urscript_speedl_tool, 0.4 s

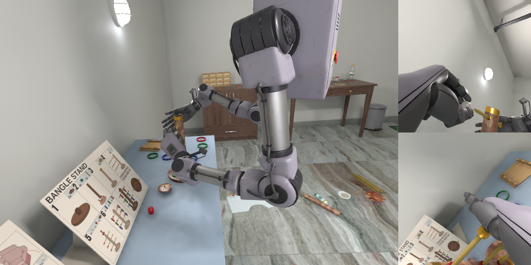R -155 341 1071, -42 24 -88, -76 44 48, 28, tips 56 104 74, 30 140 101, 5 154 102, -20 144 98, -44 123 85. L -123 328 862, 1 0 100, 70 71 0, 10, tips 15 -33 124, 21 -57 125, 5 -59 125, -12 -43 56, -28 -40 51. Base. Camera 1380, -3 36 93, 100 7 0

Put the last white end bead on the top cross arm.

speedl(in_tool([0.004, -0.015, 0.033, 0.00, 0.00, 0.00]), a=5) # right
rq_move(181) # right
set_thumb([0.000, 0.000, 0.000]) # right
set_index([0.000, 0.000, -0.001]) # right
set_middle([0.000, 0.000, 0.000]) # right
set_ring([0.000, 0.000, 0.000]) # right
set_little([0.000, 0.000, 0.000]) # right
speedl(in_tool([0.003, -0.001, 0.018, 0.00, 0.00, 0.00]), a=5) # left
rq_move(255) # left
set_thumb([0.000, 0.000, 0.000]) # left
set_index([0.000, 0.000, 0.000]) # left
set_middle([0.000, 0.000, 0.000]) # left
set_ring([0.000, 0.000, 0.000]) # left
set_little([0.000, 0.000, 0.000]) # left
set_base([0.000, 0.000, 0.000])
